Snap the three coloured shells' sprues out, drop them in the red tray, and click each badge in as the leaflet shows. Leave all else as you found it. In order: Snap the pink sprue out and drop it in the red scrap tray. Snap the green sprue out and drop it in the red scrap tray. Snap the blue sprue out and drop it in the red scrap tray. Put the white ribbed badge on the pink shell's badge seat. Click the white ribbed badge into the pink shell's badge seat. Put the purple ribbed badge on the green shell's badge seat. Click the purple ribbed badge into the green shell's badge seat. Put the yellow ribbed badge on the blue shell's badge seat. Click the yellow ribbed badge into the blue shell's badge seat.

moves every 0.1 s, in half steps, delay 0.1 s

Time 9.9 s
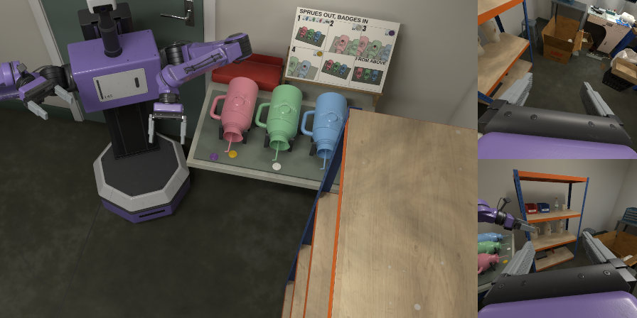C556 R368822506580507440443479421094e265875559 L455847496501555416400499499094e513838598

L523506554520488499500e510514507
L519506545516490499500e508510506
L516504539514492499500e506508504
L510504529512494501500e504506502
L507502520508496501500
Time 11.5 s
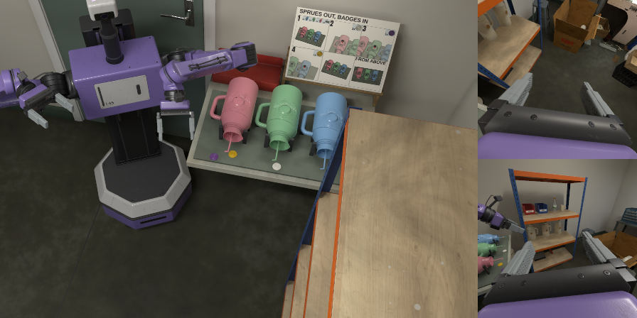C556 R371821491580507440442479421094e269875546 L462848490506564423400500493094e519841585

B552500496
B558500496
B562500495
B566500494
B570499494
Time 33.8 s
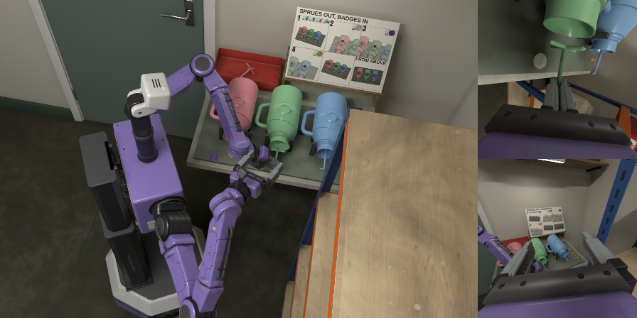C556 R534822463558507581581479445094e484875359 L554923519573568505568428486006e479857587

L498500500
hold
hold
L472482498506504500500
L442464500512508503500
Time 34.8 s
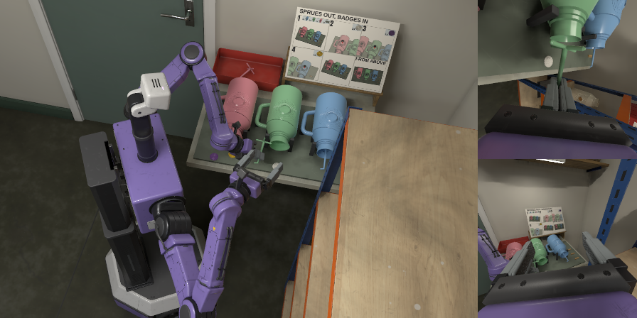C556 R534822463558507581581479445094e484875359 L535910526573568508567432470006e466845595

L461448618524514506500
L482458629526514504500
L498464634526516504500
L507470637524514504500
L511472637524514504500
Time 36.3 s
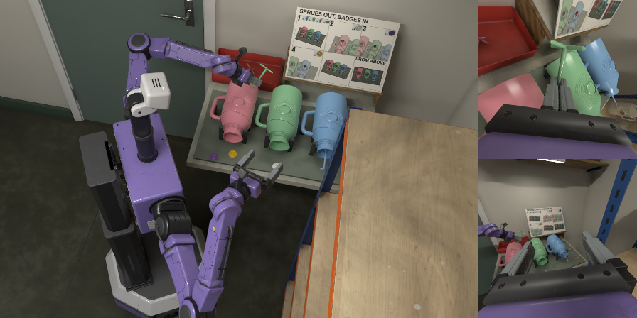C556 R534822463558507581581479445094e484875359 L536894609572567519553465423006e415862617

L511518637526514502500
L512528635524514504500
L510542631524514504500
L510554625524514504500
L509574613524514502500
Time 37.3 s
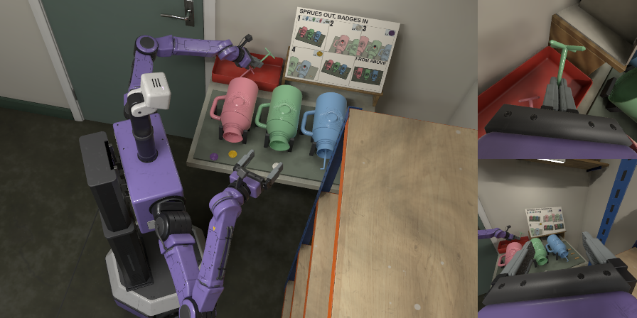C556 R534822463558507581581479445094e484875359 L540921653574562525536496407006e422865617

L500556504510506501540
L500528500506504500540
L500508498502502500516
hold
hold
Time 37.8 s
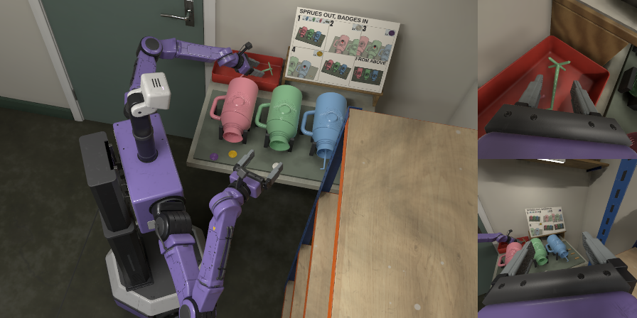C556 R534822463558507581581479445094e484875359 L540928654574561526533500406056e424866617

hold
hold
hold
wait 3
L500466494494496498484
L503430484486492497500
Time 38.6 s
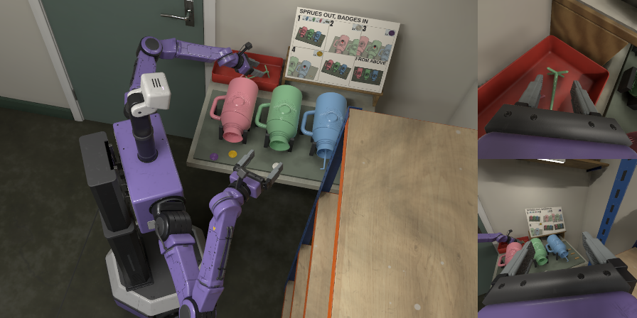C556 R534822463558507581581479445094e484875359 L540928653574562526533500406056e423866617

L510396467480488495500
L517384447476486494500
L525390425474486494500
L532400410474486494500
L537414394474486494500
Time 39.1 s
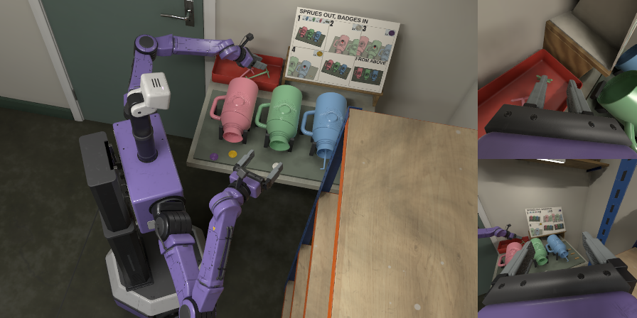C556 R534822463558507581581479445094e484875359 L543908644575562523541485410040e421862617

L537426384474484494500
L540438376474484494500
L542446372474486494500
L544456371474486494500
L544462369472486494500
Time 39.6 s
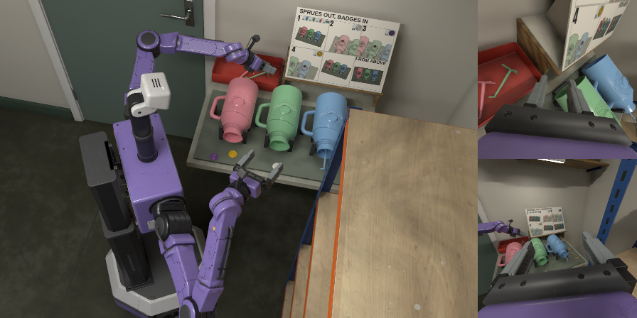C556 R534822463558507581581479445094e484875359 L552893617575563519550465420040e428854615

L544470367472486494500
L545472365472486494500
L545478365474486494500
L547482365474486494500
L549488365474486494500
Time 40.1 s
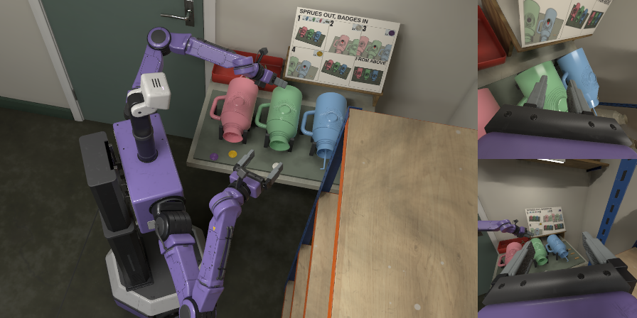C556 R534822463558507581581479445094e484875359 L561888592575564516555451433040e441845609

L551496365474484494500
L553506365474484494500
L554514367474486494500
L556522369472486492500
L558532373472486492500
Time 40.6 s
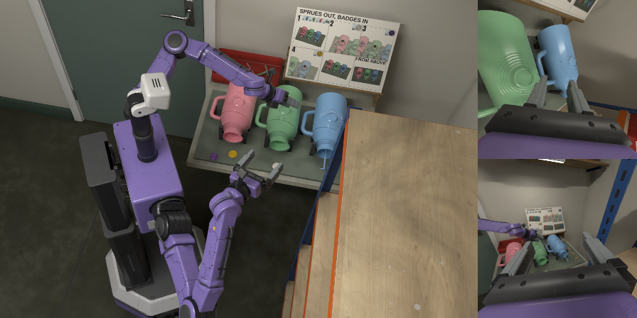C556 R534822463558507581581479445094e484875359 L572888564576564512560438450040e460842598

L560544380472486494500
L561554384474486494500
L563564390474486494500
L563574396474486492500
L562582406474486492500
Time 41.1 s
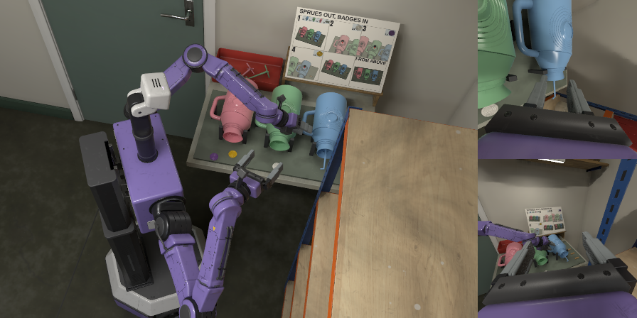C556 R534822463558507581581479444094e484875359 L584898539577563509562428469040e478848584

L557588415474486492500
L550582433478488493500
L539568450482490495500
L524544471
hold
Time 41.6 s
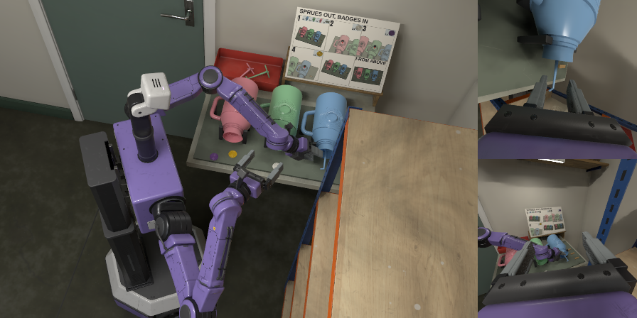C556 R534822463558507581581479445094e484875359 L595914524579561506561422487040e488861571

hold
hold
hold
hold
hold
hold
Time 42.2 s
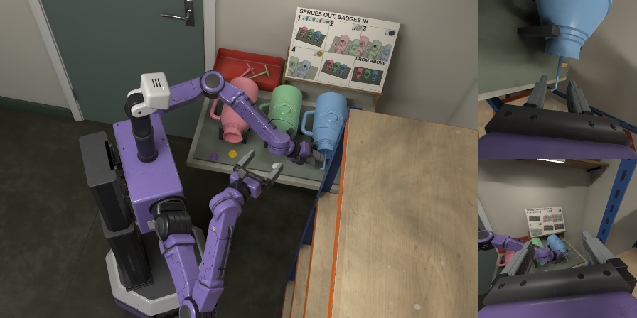C556 R534822463558507581581479445094e484875359 L596916523579560506561421488040e489862571

L502500502
hold
hold
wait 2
L520514503
L540530507
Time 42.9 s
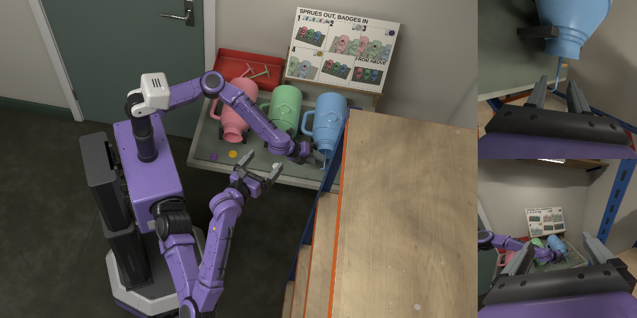C556 R534822463558507581581479445094e484875359 L596916523579560506561421488040e489862571

L554540507
L552540505
L536526504
hold
hold
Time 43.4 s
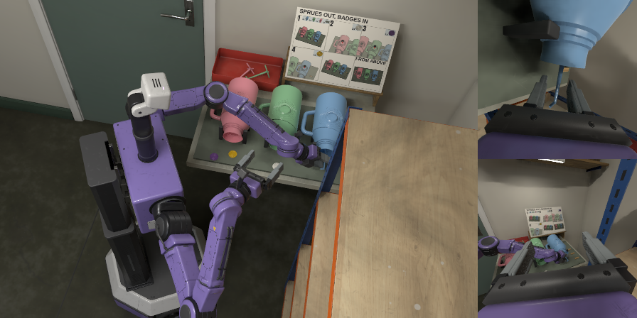C556 R534822463558507581581479445094e484875359 L605923525579561506561422488040e492870564

L502500500500500498460
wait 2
L500500500
L500500498
L499500490
L497500480
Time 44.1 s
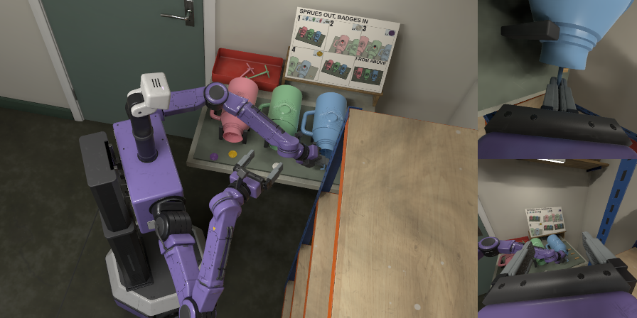C556 R534822463558507581581479445094e484875359 L605923525580560506560421488006e492870564

L492500463
L489498445
L485498425
L488498431
L491500451
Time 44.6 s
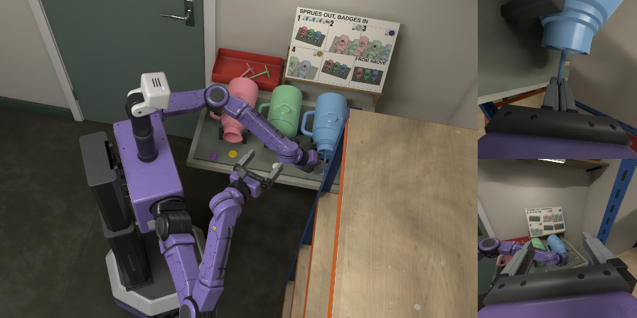C556 R534822463558507581581479445094e484875359 L604923515580560506560421488006e493870558

hold
hold
hold
hold
hold
L475480490504500502500
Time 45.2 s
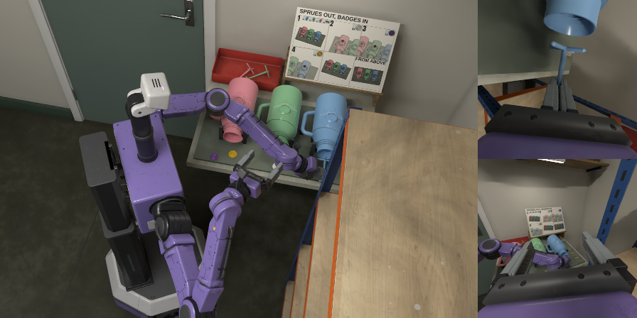C556 R534822463558507581581479445094e484875359 L603923511580560506560421488006e494870556

L445460483508500504500
L415440481514502507500
L396432493515502509500e473404540
L389432517517502511500
L387436543519502511500
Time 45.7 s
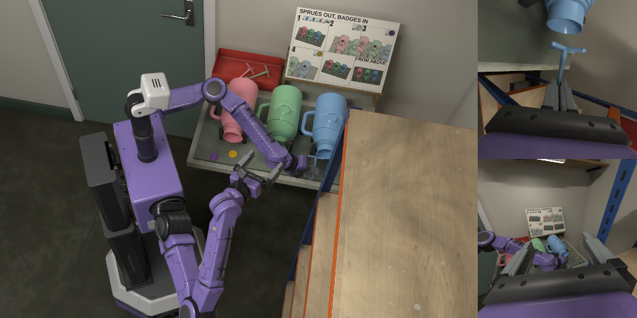C556 R534822463558507581581479445094e484875359 L587912509578562510563424481006e490855563

L392444567519502513500
L397450584519502511500
L404458598519502511500
L411464607519502511500
L419468615519502511500
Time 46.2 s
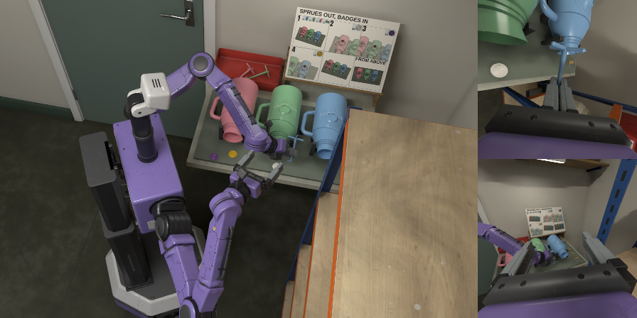C556 R534822463558507581581479445094e484875359 L566902526574566517567432470006e477841580

L422472619519502511500
L428476626519502511500
L430480628519502511500
L434482630517502511500e402488564
L438484630517502511500e398496562
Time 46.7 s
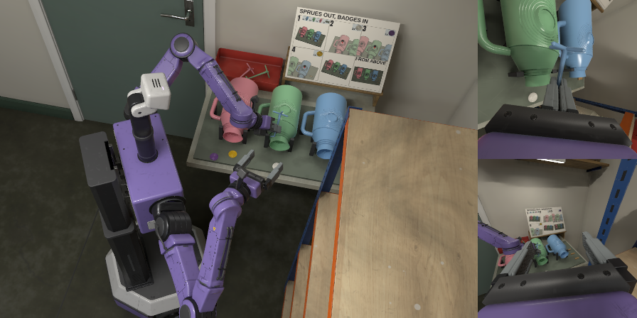C556 R534822463558507581581479445094e484875359 L550896554569568525571443459006e458836596

L442486631519502511500
L442488633519502511500
L443488635519502511500
L445490635519502511500
L445490635519502511500
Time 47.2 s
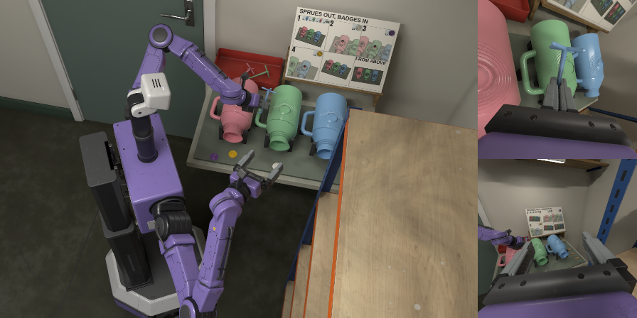C556 R534822463558507581581479445094e484875359 L540894578565569532574453452006e436839608

L445494635519502511500
L445496635519502509500
L447498635519502509500
L447504635519502511500e422588525
L447508635519500511500e429606522
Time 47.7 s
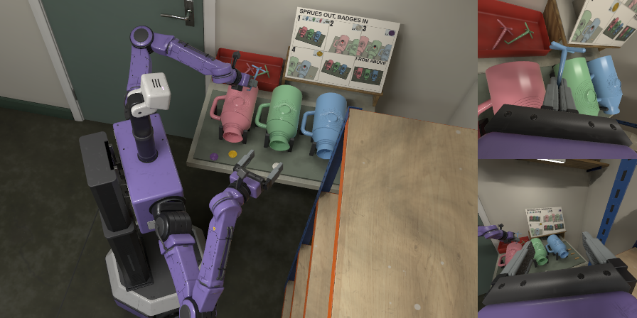C556 R534822463558507581581479445094e484875359 L529893606561569539575465444006e417852614

L445514637519500511500
L445518637519500509500
L445526635519502509500
L446534631519502511500
L448546629519502511500
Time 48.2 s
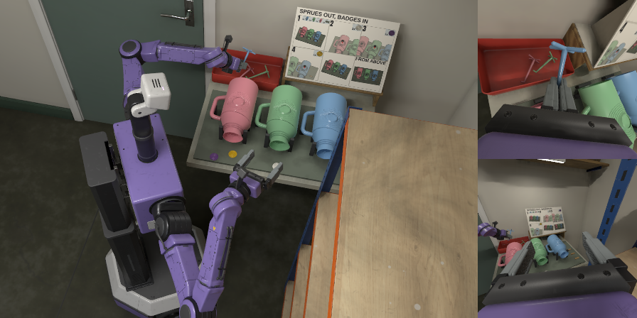C556 R534822463558507581581479445094e484875359 L518896633557567547576477439006e405874616

L450560625519502511500
L455576613519502509500
L460592602519502509500
L467606582519502509500
L474614562519502509500
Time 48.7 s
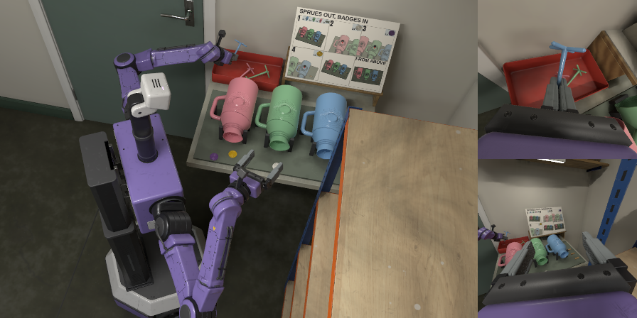C556 R534822463558507581581479445094e484875359 L510912656554564555576491436006e398887612

L482608539517502509500
L489590521514502507540
L493558510508502504540
L496530504504500502540
L498510502502500500513
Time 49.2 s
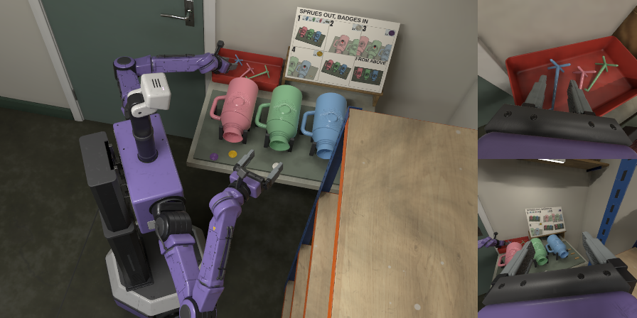C556 R534822463558507581581479445094e484875359 L507928661552561560576500435052e397889612

L500502500500500500500
L500500500
hold
hold
hold
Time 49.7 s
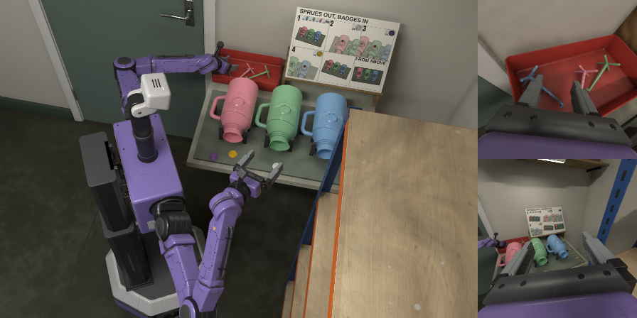C556 R534822463558507581581479445094e484875359 L507929661552561560576500435056e397889611

hold
L500500498
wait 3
L495468488500502500493
L492436473500506502500
L491406453498508502500
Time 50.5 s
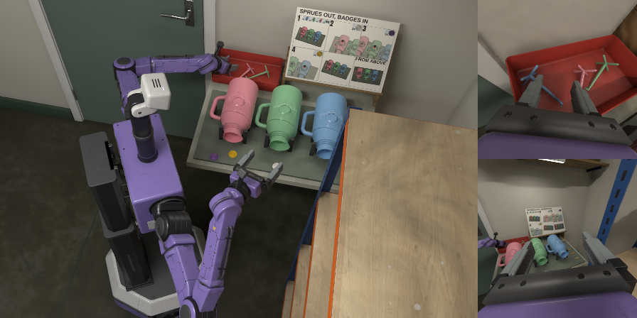C556 R534822463558507581581479445094e484875359 L507925660552562559575500434049e396890611

L492396435498510502500
L501396418498512502500
L508406402498512504500
L517420391500512504500
L524434379498512504500
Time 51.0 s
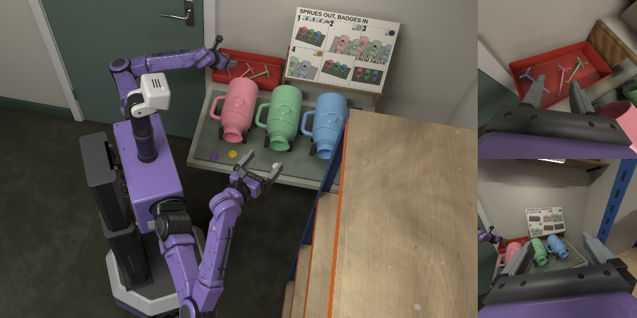C556 R534822463558507581581479445094e484875359 L507905643556563554570500428049e395889611

L530448374498512502500
L536458370498512502500
L538468366498512502500
L541476364498512504500
L543484364498514504500
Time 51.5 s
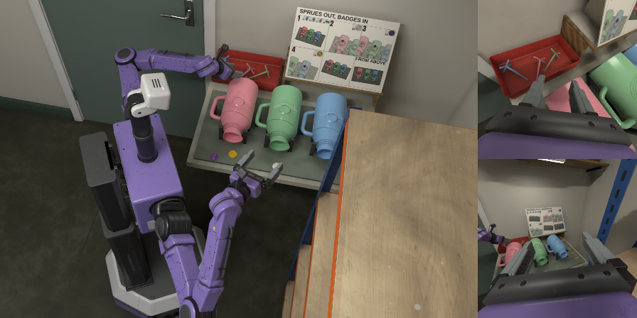C556 R534822463558507581581479445094e484875359 L515895613559565548563501422049e403876615

L544490367498514504500
L546496367498512502500
L547502365498512502500
L549506365498512502500
L549508365498514504500
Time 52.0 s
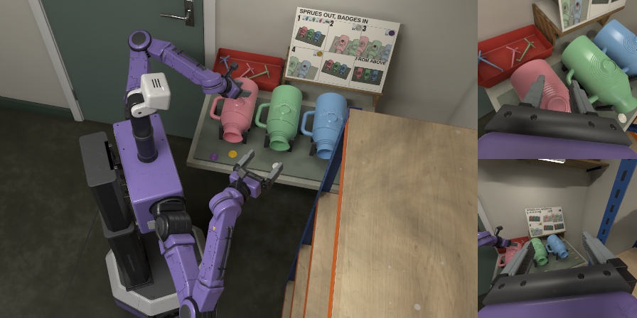C556 R534822463558507581581479445094e484875359 L523895589561566543557501418049e422852614

L551510365496514502500
L551512365496514502500
L551516365496514502500
L552518367498514502500
L552522367498514502500
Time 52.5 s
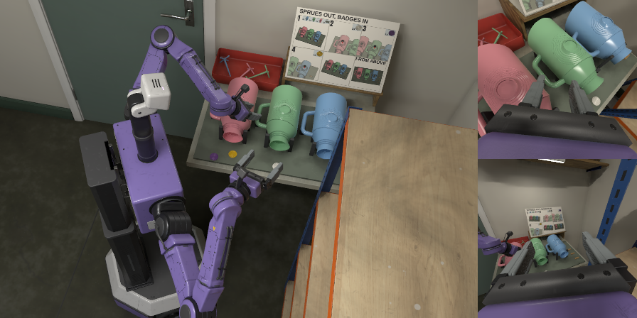C556 R534822463558507581581479444094e484875359 L534897561564568537549501413049e447838603

L554526369498514502500
L558538377496512502500
L563552386496512502500
L566574404496514502500
L569592424498514502500
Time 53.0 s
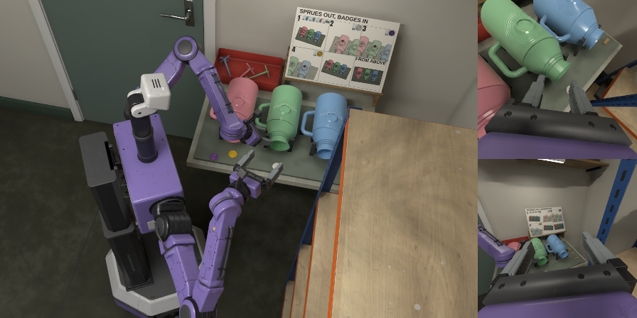C556 R534822463558507581581479444094e484875359 L546906537565569531542501409049e469838587

L565606448498514502500
L562610468498512502500
L551602487496512502500
L540582499
L524552504498506500500
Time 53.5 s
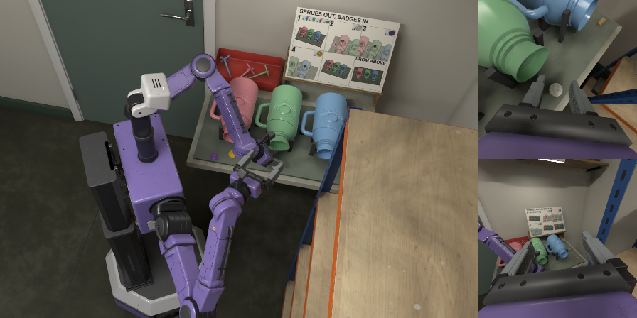C556 R534822463558507581581479445094e484875359 L557927530566571525535500406049e481851581

L512526503
hold
hold
hold
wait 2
L500518498
